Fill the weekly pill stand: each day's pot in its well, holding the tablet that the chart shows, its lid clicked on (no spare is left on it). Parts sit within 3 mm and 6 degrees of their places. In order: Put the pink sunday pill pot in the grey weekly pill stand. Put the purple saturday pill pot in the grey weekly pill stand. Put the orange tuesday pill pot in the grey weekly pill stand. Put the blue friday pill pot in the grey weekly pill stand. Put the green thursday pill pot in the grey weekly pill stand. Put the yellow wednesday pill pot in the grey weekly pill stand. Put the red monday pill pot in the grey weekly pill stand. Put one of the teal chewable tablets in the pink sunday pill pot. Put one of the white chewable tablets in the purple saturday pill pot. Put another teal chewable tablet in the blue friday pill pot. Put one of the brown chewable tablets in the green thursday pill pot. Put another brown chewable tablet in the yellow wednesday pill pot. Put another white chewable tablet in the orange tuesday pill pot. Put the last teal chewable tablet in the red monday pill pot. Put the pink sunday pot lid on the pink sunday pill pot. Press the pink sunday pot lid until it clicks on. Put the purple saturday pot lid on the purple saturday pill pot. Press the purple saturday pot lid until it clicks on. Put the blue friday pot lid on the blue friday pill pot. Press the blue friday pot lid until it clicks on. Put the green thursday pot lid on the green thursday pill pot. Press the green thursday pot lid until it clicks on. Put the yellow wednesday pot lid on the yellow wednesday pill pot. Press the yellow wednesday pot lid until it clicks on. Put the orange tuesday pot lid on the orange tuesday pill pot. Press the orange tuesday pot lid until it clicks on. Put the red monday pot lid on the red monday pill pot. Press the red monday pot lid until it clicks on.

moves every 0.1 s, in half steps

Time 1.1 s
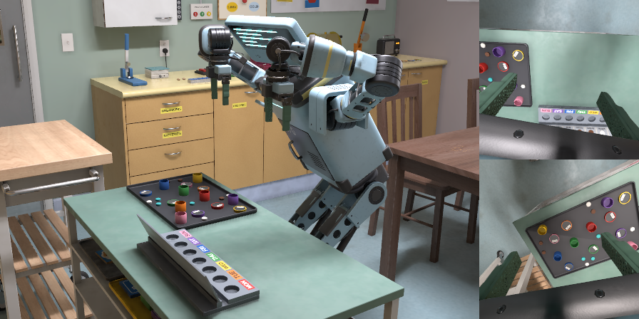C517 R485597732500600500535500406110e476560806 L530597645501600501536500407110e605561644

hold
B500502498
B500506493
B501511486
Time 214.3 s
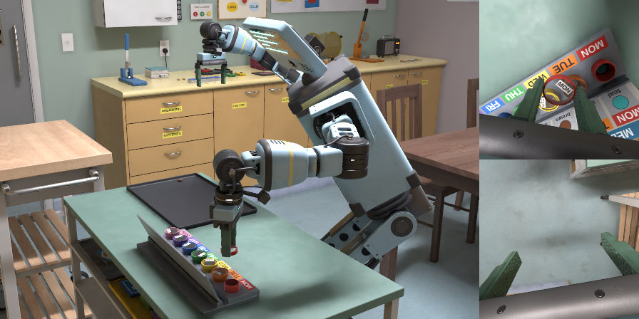C517 R473597819500600499420499441110e537572851 L497656557500600500477500403041e571602581

L509504398
L507504419
L504504443
L502502472
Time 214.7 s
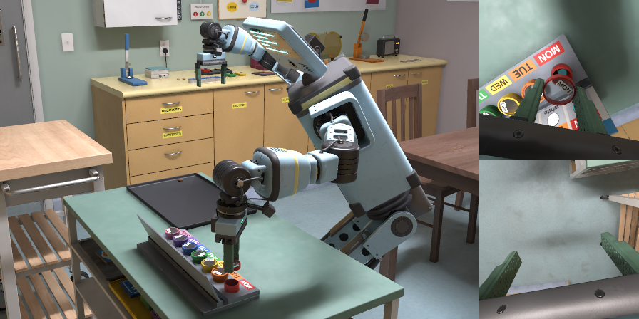C517 R473597819500600500420500441110e537572851 L498657542500600500477500403041e565604581

hold
hold
hold
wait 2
L497500500
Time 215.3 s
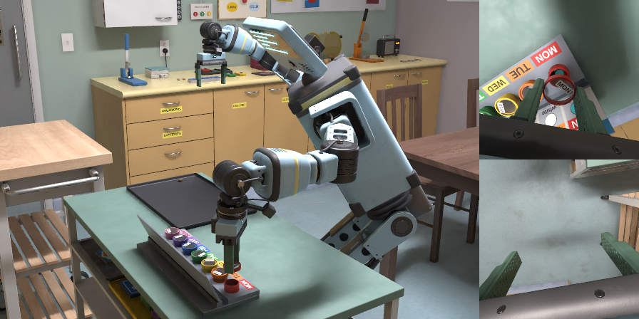C517 R473597819500600500420500441110e537572851 L498657541500600500477500403041e564605581

hold
hold
hold
L500522500
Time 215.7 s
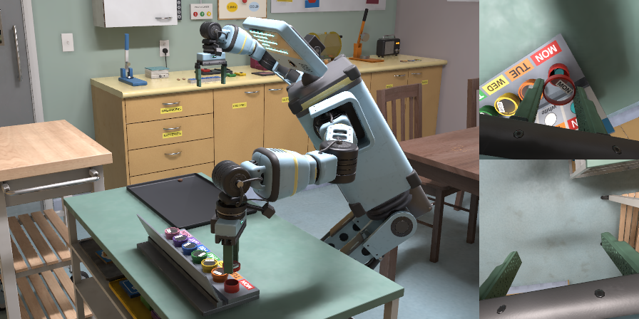C517 R473597819500600500420500441110e537572851 L498657541500600500477500403041e564605581

L500544500
L500546500
L500532500
L500520500
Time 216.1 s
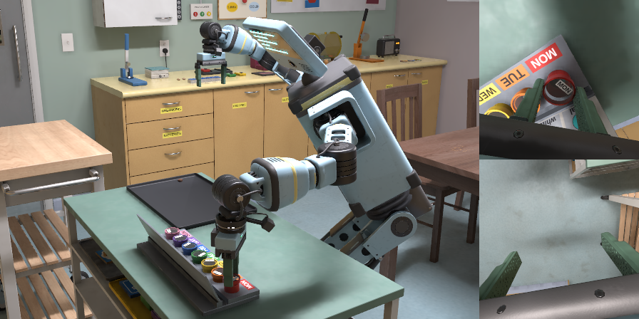C517 R473597819500600500420500441110e537572851 L498666541500600500477500403041e564606581

L500512500
L500508500
L500508500500500500510
L500506500500500500507
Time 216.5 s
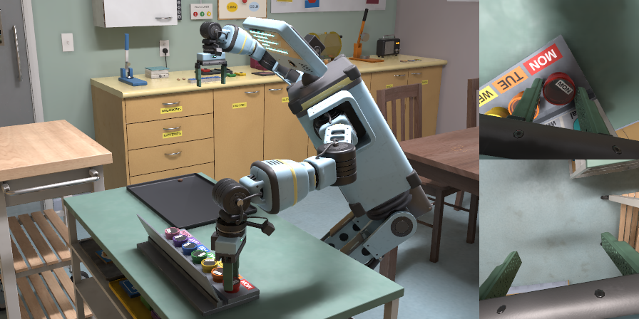C517 R473597819500600500420500441110e537572851 L498668541500600500477500403051e564606581

hold
hold
L500498500
L500488500
L500478500
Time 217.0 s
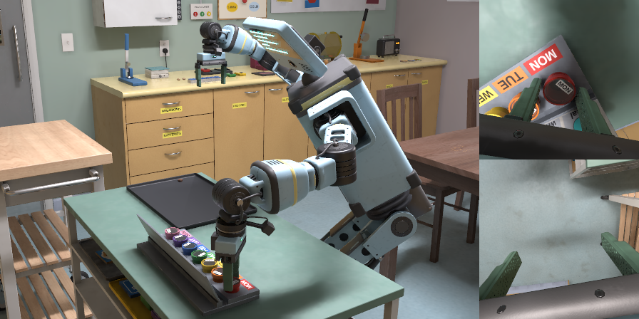C517 R473597819500600500420500441110e537572851 L498667541500600500477500403048e564606581

L500484500
L500494500
hold
L500500500
L500500500500500500476
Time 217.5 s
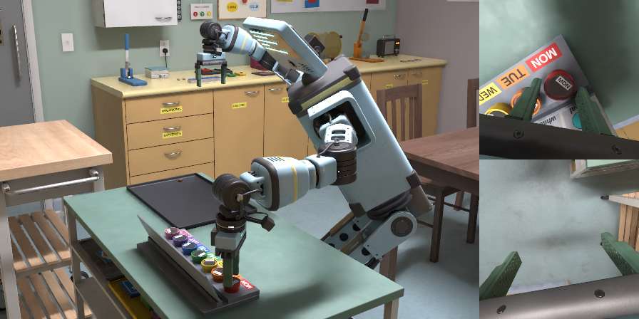C517 R473597819500600500420500441110e537572851 L498665541500600500477500403048e564606581

hold
hold
hold
L500502500
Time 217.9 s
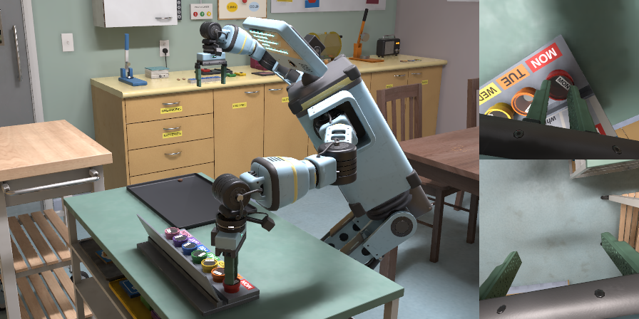C517 R473597819500600500420500441110e537572851 L498665541500600500477500403024e564606581

L500508500
L500514500
L500518500
L500522500
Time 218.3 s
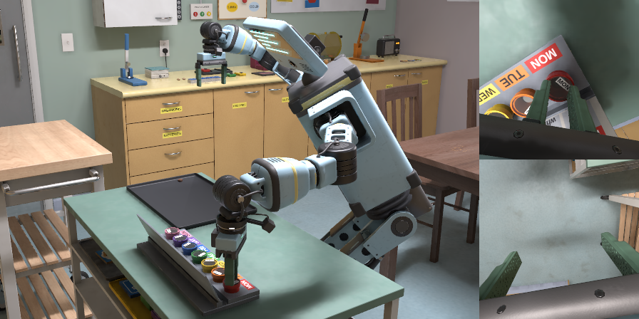C517 R474597820500600499420499441110e537572851 L498666541499600500477499403024e564606581

L500528500
L499530498
L499530498500502497500
hold
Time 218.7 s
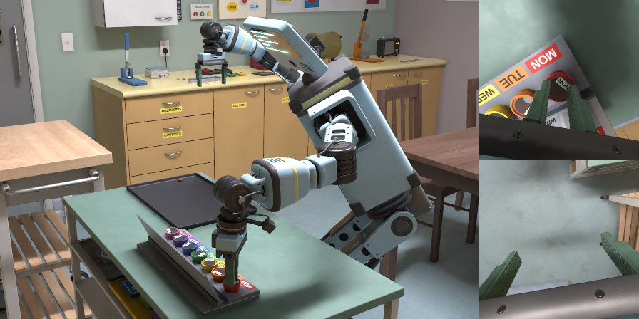C517 R474597820500600499420499441110e537572851 L498666541499600500477500403024e564606581

hold
L500510500
L500486500
L501446502
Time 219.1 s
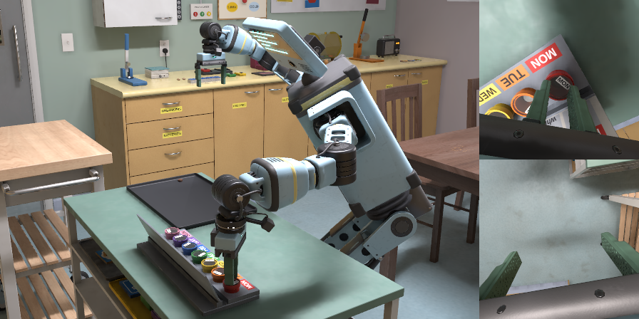C517 R473597819500600500420500441110e537572851 L498664541500600500476500403024e564606581

L506408505
L528404522
L551424537500500500536
L573456549e594458497
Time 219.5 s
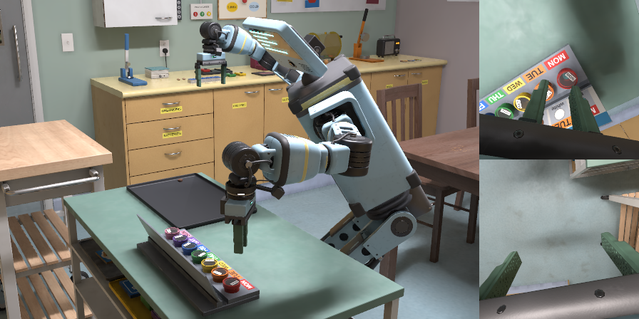C517 R473597819500600500420500441110e537572851 L505646547500600499476499403036e572600581

L586482559e609458506
L591498566e614460515
L587502564e600468520
L569504552e578476521
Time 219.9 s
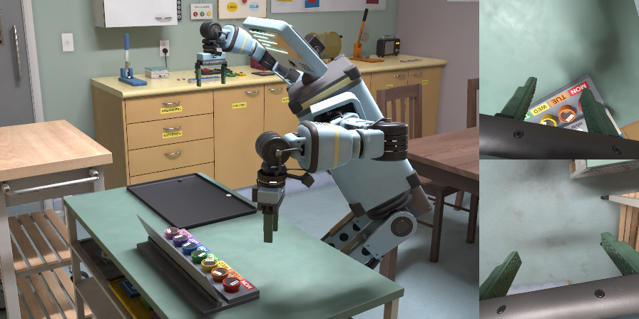C517 R473597819500600499420499441110e537572851 L524645560500600499476499403060e595592584

L548502537
L524502520
L507502507
hold
